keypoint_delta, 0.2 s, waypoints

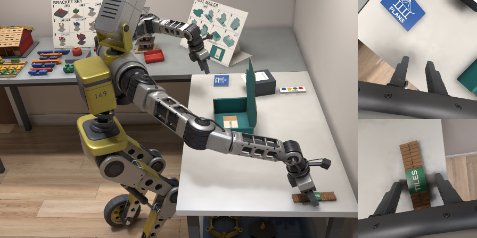R 366 997 928, 41 91 0, 0 0 -100, 64. L 52 885 1646, 24 97 11, 45 -1 -89, 32. Base. Camera 1017, -5 58 82, 100 8 0

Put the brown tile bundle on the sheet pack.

R500503500 L500500500 B500500500
